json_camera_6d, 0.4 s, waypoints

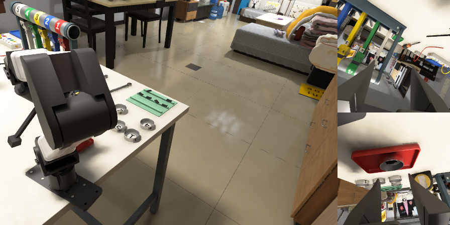R -302 42 674, 21 35 91, -87 -36 33, 58. L -700 -269 809, 41 2 91, -91 -10 41, 75. Camera 511, 14 -81 -56
{"right": {"position": [-0.302, 0.042, 0.674], "rotation": [-0.446, 0.864, -0.233, -0.871, -0.360, 0.334], "gripper": 0.058}, "left": {"position": [-0.700, -0.269, 0.809], "rotation": [-0.097, 0.995, 0.023, -0.905, -0.098, 0.413], "gripper": 0.075}}

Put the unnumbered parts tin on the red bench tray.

{"right": {"position": [-0.296, 0.011, 0.651], "rotation": [-0.447, 0.864, -0.232, -0.872, -0.362, 0.330], "gripper": 0.058}, "left": {"position": [-0.700, -0.269, 0.809], "rotation": [-0.097, 0.995, 0.023, -0.905, -0.098, 0.413], "gripper": 0.075}}
